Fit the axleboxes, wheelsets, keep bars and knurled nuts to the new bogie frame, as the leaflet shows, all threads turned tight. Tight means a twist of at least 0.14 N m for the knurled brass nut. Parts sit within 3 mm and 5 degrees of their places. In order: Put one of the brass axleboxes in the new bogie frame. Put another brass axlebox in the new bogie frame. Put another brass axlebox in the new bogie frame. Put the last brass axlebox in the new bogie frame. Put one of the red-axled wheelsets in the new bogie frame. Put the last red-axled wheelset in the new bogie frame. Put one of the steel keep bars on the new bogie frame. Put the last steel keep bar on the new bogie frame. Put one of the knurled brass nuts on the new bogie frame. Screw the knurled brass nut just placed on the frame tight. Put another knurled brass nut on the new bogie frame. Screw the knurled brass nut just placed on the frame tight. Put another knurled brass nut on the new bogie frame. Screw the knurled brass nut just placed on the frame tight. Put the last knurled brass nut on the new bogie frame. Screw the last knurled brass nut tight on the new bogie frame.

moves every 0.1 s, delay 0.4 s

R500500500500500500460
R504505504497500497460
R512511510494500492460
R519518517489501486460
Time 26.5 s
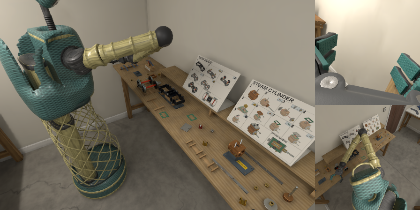C537 R399635617411506545545491589112e510568509

R525524521484501481460
R529526523482502477475e462429544
R530527524481503475500e457435546
R529525522481503474500e452441548
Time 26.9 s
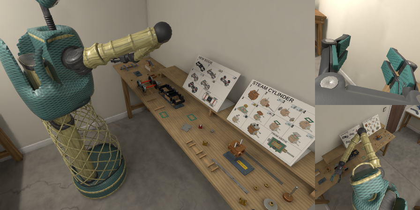C537 R404640621413520545544494589061e507557514

R526521519482504475500e447446549
R523518517485505475500e442450549
R519515514488505475500e438455548
R517513513490505475500e433460548
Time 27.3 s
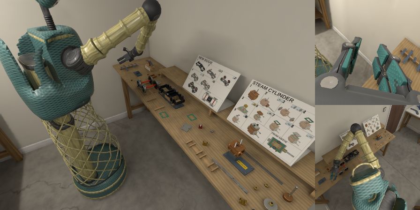C537 R417652631428560536547503588036e489530534

R517514513492506476500e431469547
R519515514493506477500e429478548
R520516515492506479500e428486550
R523519518489506481500e430500555
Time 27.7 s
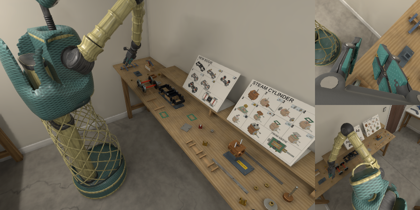C537 R426659638457587526554501584036e464512554

R528523521486507483500e436514557
R528527521486507487500e455527552
R524532519489506494500e481535542
R518533513493505498500e496534531
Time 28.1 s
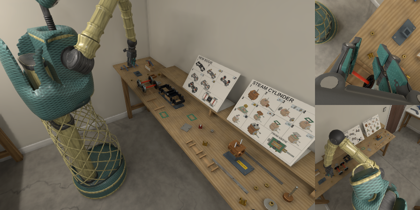C537 R435667645488598517560494580036e435507575

R510529506
R502520501
hold
R498502499
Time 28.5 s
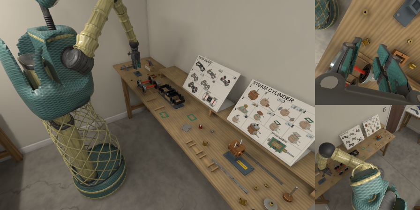C537 R446680653499600500567500574036e425520592

R499500499500501500500
hold
R500500500
R500503500500493500500
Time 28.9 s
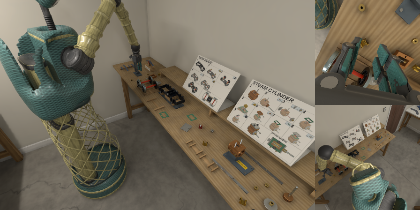C537 R446685653500600500567500574036e425524595

R500507498500480500500
R501509497500472500500
R502509497500470500500
R501508498499470500500
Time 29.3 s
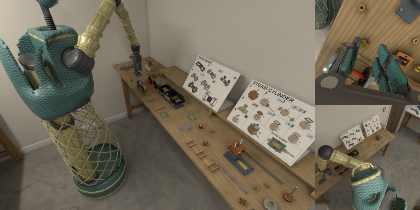C537 R446686653500600500565500576036e426525595

R500507498499469500500e521508494
R500507498500469500500e522508493
R501508497500470500500e520508494
R501508497500470500500
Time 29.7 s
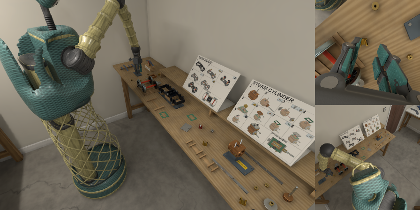C537 R447690652500600500525500597036e434528594

R501507499500470500500
R501506498500470500500
R501507498499470500500
R500507498499470500500
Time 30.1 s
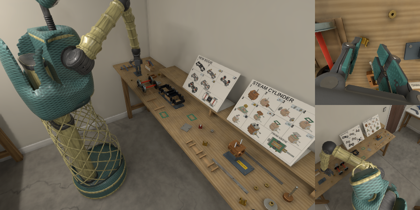C537 R447693651500600500478500597036e443531591

R501507498500471500500e521511492
R500507498500470500500e521512492
R501507497500470500500
R500508497500470500500
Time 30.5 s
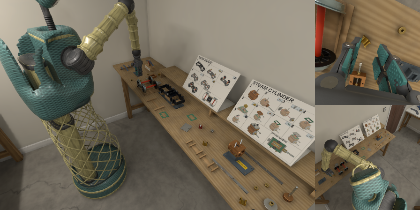C537 R448696650500600500436500577036e450535589

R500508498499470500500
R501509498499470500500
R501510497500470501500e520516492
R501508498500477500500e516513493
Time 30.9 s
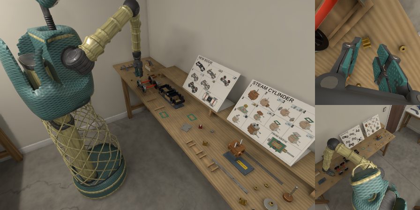C537 R448699649500600500408500540036e459540586

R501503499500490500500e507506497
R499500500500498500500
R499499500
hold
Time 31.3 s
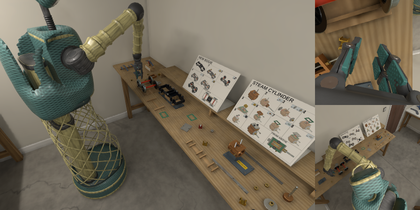C537 R449703648500600500400500498036e466546583

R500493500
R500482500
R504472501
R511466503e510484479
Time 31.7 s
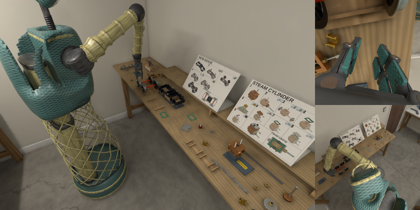C537 R448703648500600500400500496036e466546583

R524468507
R540478511
R541496511
R529517508
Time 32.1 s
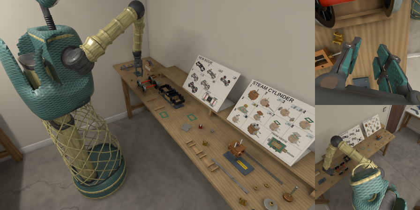C537 R451692649500600500400500496036e468540577

R514528505e509525506
R504527503
R500519500
R499509499
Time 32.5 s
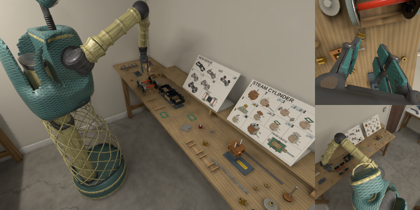C537 R466690653500600500400500496036e475544572

hold
hold
R501508499500500500496
R503516498
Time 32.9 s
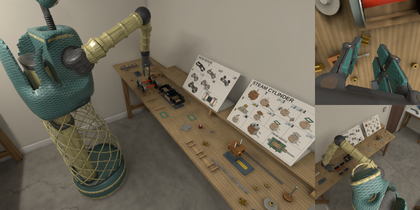C537 R467698654500600500400500496036e476551575

R504521498
R504522499
R501520500
R499517500
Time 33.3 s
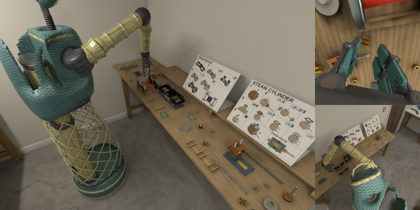C537 R468702653500600500400500496032e476553576

R500514500e502511503
R500510500
R500506499
hold
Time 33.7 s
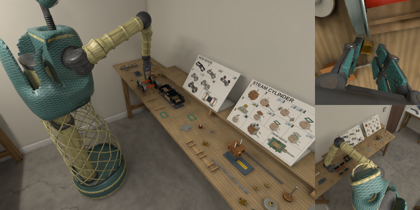C537 R469711653500600500400500496032e477559579

hold
hold
R500500500500500500468
hold
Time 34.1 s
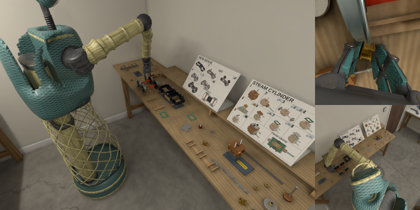C537 R469714653500600500400500496032e477562579

hold
hold
hold
hold
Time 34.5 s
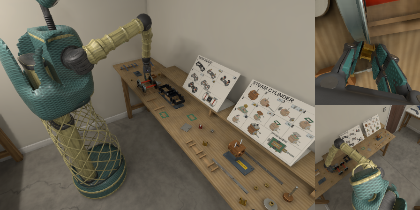C537 R469714653500600500400500496020e477561579

R500488500
R500475500
R499462500
R499454500e501471482
R500449499500499500500e502468478
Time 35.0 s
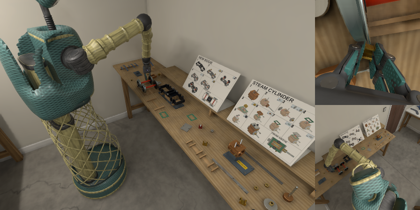C537 R469712653500600500400500496020e477560579

R502448497502498499500e500464476
R506450489506496496500e496456471
R510456480510494493500
R514466471513493491500
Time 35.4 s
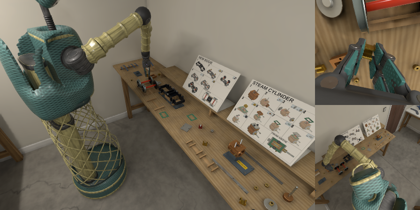C537 R469693653500600501400500495020e477547572

R517475466512494490500
R517485465508494491500e467458493
R515491468505495492500e463467504
R516494468503495493500e466474506
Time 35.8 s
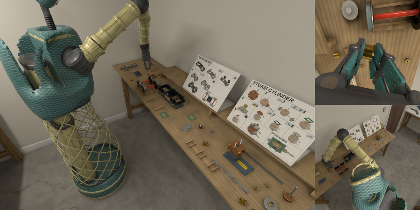C537 R474674645509598516401511488020e472525559

R518496461499494494500e487483493
R521498453496493495500e503489480
R524500449495493497500e517494468
R523501452494493498500e526499460
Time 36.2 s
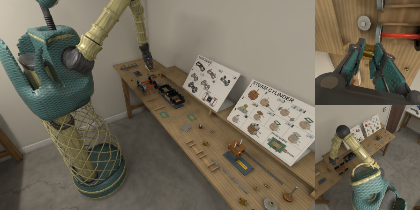C537 R481669630519594527405525482020e457509558

R517503461493494500500e529504460
R512504470492496503500
R510504475491497504500e528512463
R511507473491496506500e528516465
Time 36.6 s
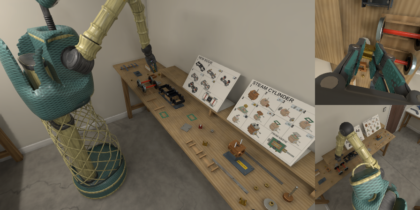C537 R491669609521595524409528470020e464506544

R513514468490495509500e534524461
R514522466489494511500e540535461
R511533473491494510500e536540475
R507537484494495507500e527537493
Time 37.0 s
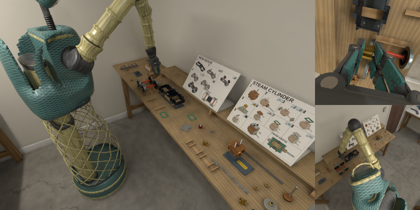C537 R497671596515598513410519461020e476511528

R502532494e516526506
R499522499499499500500
R498510500
hold
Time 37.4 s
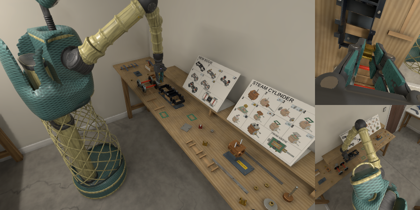C537 R502684585500600501412500452020e492527517

hold
hold
R499503499500501500500
R499506497
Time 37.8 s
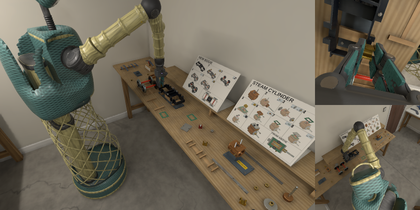C537 R502690584500600500413500451020e494531520

R499507498501501500500
R499505500
R500504500
R500504500
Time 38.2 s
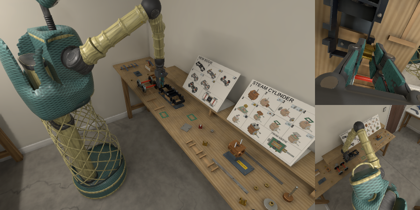C537 R502692584500600500412500452020e494532521

R499506500
R499508500
R499509500
R499509500
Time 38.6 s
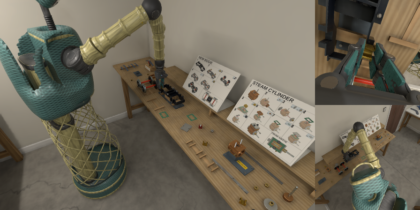C537 R502694584499600501412500452020e495533522

R499507500
R499505500
hold
hold
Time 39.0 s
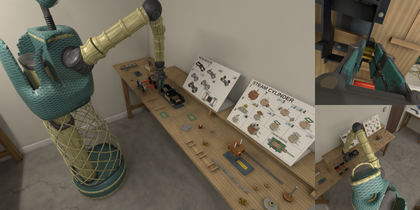C537 R502698584500600501412500452020e495535525

hold
R500501499500500500516
hold
R499500500
hold
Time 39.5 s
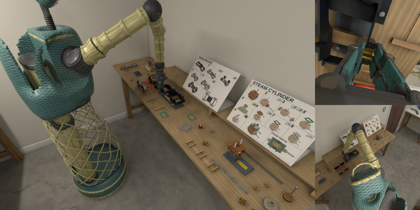C537 R502699584500600501412500452020e495536526

hold
hold
hold
R500489500
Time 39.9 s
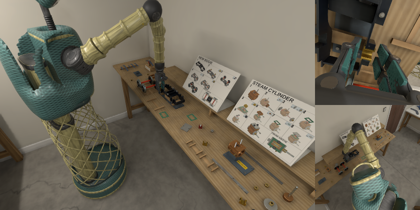C537 R502700583500600501412500452037e495536526

R500477501e496488486
R498467504e494483481
R497463508500499500500e492481482
R495461518501495498500e489479490
R494461528502491496500e487479497
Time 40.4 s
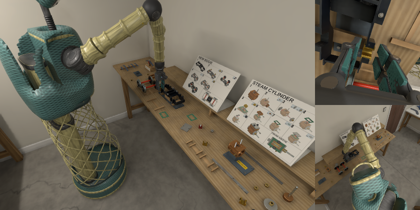C537 R502695584500600501412500452037e494533523

R493460532503490496500
R492460533503491496500
R492460533503491496500
R492460533503490496500
